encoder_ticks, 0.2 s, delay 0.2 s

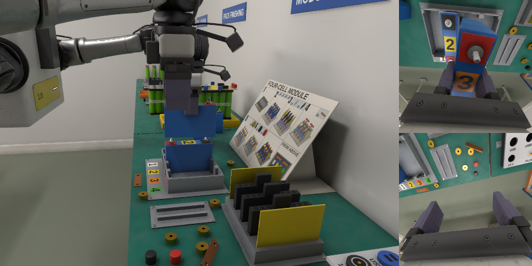R joints 129 70 -114 109 107 -98 38, 440 -401 1064, 0 0 -100, 0 -100 0, 94. L joints 100 0 -94 80 101 -88 75, 503 -106 970, -1 0 -100, -6 -100 0, 39. Torso joints 233. Base. Camera 407 -902 1164, 15 94 -32, 99 -15 2
3519,2840,753,3292,3261,929,2482,94,3182,2053,974,2953,3194,1047,2900,39,233,0,0,2048

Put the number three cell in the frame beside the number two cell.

3519,2839,753,3289,3261,930,2480,94,3130,2026,929,2922,3156,1102,2964,29,233,0,0,2048
